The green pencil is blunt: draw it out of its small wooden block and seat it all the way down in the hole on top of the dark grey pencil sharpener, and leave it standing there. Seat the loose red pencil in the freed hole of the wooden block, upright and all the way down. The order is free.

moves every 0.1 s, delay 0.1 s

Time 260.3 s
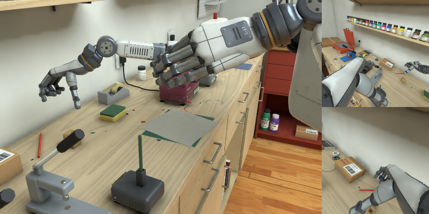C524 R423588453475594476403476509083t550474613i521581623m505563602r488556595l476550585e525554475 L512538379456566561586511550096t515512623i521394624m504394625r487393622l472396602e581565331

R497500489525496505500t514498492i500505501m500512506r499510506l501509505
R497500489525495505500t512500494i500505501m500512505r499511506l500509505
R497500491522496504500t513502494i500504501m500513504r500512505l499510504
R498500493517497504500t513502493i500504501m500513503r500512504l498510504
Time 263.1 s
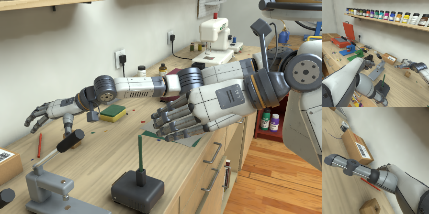C524 R421613449466591522406468485096t623505534i522611622m505634616r484627609l465615592e524576465 L512563379456566561586511550096t515512623i521394624m504394625r487393622l472396602e581590331

R500507500m500505498r500505498l499504497e500506500 L500507500e500507500
R500515500m500505497r500505498l499504497e500515500 L500515500e500515500
R500521500m500505498r500505498l499503497e500520499 L500521500e500521500
R500523500r500505497e500521499 L500523500e502522500
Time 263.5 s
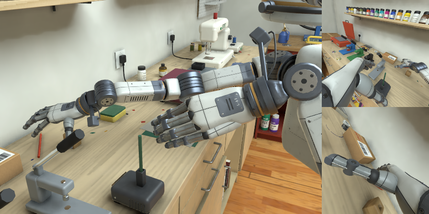C524 R421617449466591522406468485096t623505534i522611622m505641613r484634607l464621588e524580465 L512567379456566561586511550096t515512623i521394624m504394625r487393622l472396602e581593331

R500521500r500505496l499501499e500519499 L500521500e501520500
R500515500r499504496e500517500 L500515500e498516500
R500507500e499511501 L500507500e497508500
hold
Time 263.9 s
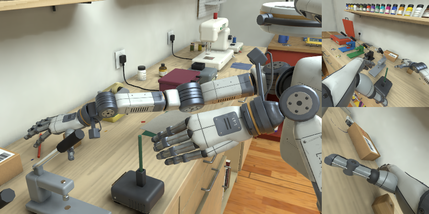C524 R421625448466591522406469485096t623505534i522611622m505643612r483640602l463622586e524588464 L512575379456566561586511550096t515512623i521394624m504394625r487393622l472396602e581602331

Rr500501500 L500500500
hold
hold
hold
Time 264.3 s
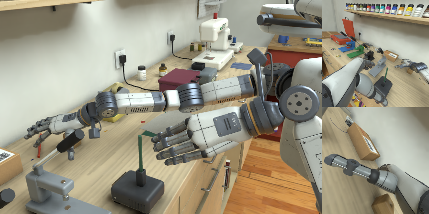C524 R421625449466591522406468485096t623505534i522611622m505643612r483641602l463622586e524589465 L512575379456566561586511550096t515512623i521394624m504394625r487393622l472396602e581602331

R500503500
R500505500
R500506500
R500506501
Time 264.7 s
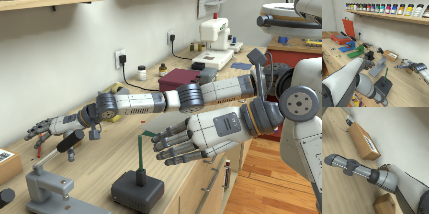C524 R421627449466591522406468485096t623505534i522611622m505643612r483641602l463622586e524590464 L512575379456566561586511550096t515512623i521394624m504394625r487393622l472396602e581602331

R499506501501501499500
R499506501
R500505499500500500500
R500506500
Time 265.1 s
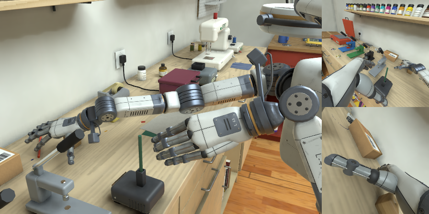C524 R421629449467591523406469485096t623505534i522611622m505643612r483641602l463622586e524589463 L512575379456566561586511550096t515512623i521394624m504394625r487393622l472396602e581602331

R500506500
R500505499
R500504500
R500503501
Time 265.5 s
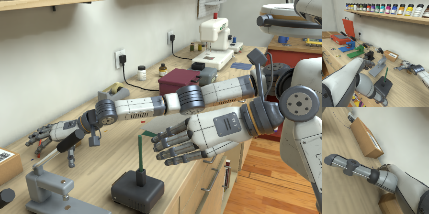C524 R421631449466591523406469485096t623505534i522611622m505643612r483641602l463622586e524590462 L512575379456566561586511550096t515512623i521394624m504394625r487393622l472396602e581602331

R500504500i500496502
R500500500i500493503
Ri500493503
Ri500492503
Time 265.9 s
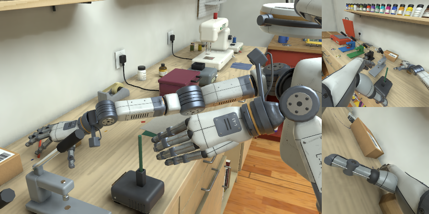C524 R420631449466591522406469485096t623505534i521609623m505643612r483641602l463622586e524590462 L512575379456566561586511550096t515512623i521394624m504394625r487393622l472396602e581602331

Ri501495502
Ri501498501
Ri501502499
Ri501504498
R504501499500499499500i501506497
R508501497500497500500i501507497
R511501496500495500500i501507497
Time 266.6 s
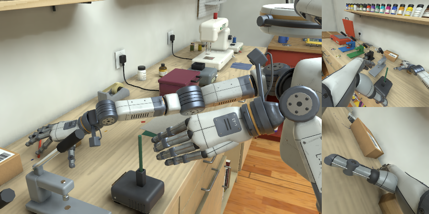C524 R421631449466591522406469485096t623505534i522609623m505643612r483641602l463622586e524591463 L512575379456566561586511550096t515512623i521394624m504394625r487393622l472396602e581602331

R512500495500495500500i501507497
R512500495500495500500i500499500
R513500495500495500500i499496502
R514500495500494499500i499496502
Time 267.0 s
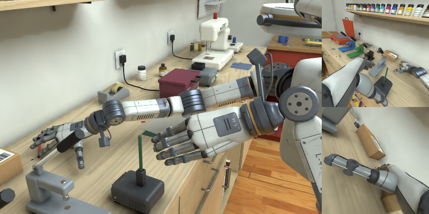C524 R426632446464591520408469478096t623505534i522615620m505643612r483641602l463622586e526597472 L512575379456566561586511550096t515512623i521394624m504394625r487393622l472396602e581602331

R516500495500494499500
R517501495500494500500
R517501494500493500500
R517501495500493500500
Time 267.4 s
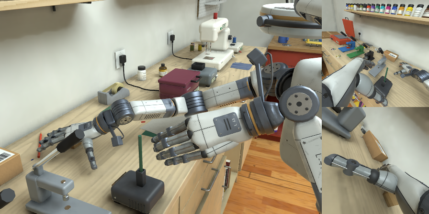C524 R433632444463591517410469470096t623505534i522611622m505643612r483641602l463622586e529601479 L512575379456566561586511550096t515512623i521394624m504394625r487393622l472396602e581602331

R517501495500494500500
R512501497500496500500
R505501499
hold
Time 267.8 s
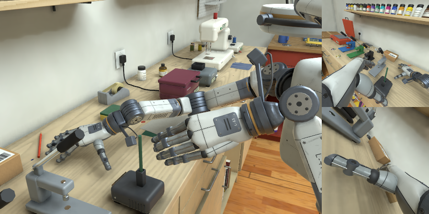C524 R440632441461591513413469462096t623505534i522611622m505643612r483641602l463622586e532603485 L512575379456566561586511550096t515512623i521394624m504394625r487393622l472396602e581602331

hold
R488496504500505500500
R476492509499511500500
R470491510499514500500
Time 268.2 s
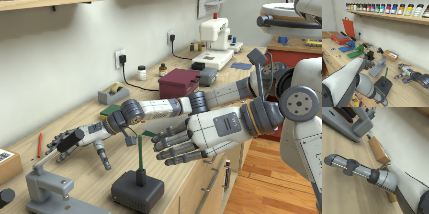C524 R438632442462591514412469464096t623505534i522611622m505643612r483641602l463622586e532603483 L512575379456566561586511550096t515512623i521394624m504394625r487393622l472396602e581602331

R469492511499514501500
R470496510500510501500
R475501509500505501500
R482503507
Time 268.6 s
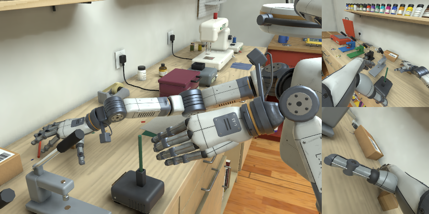C524 R424629448465591520407468482096t623505534i522611622m505643612r483641602l463622586e525593468 L512575379456566561586511550096t515512623i521394624m504394625r487393622l472396602e581602331

R488504504
R493502502
R497501501
hold
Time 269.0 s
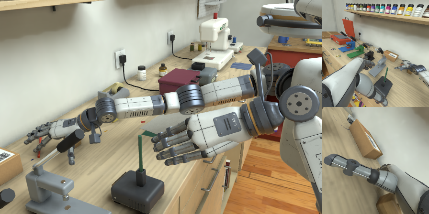C524 R419630450464591521407467483096t623505534i522611622m505643612r483641602l463622586e524589462 L512575379456566561586511550096t515512623i521394624m504394625r487393622l472396602e581602331

hold
hold
R500502501
R500504501
R500505500
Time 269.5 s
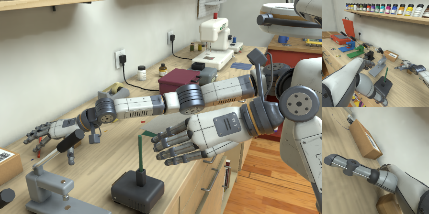C524 R419630450464591521407467483096t623505534i522611622m505643612r483641602l463622586e524589462 L512575379456566561586511550096t515512623i521394624m504394625r487393622l472396602e581602331

R500504499
R500503500
R500502500i500499500
R500503500
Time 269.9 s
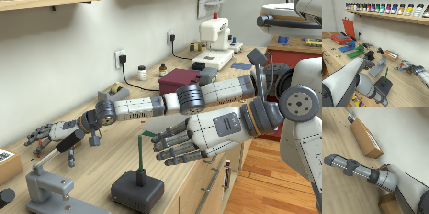C524 R419632450464591521407467483096t623505534i522611622m505643612r483641602l463622586e524589461 L512575379456566561586511550096t515512623i521394624m504394625r487393622l472396602e581602331

R500504500
hold
Ri500499501
R500500499
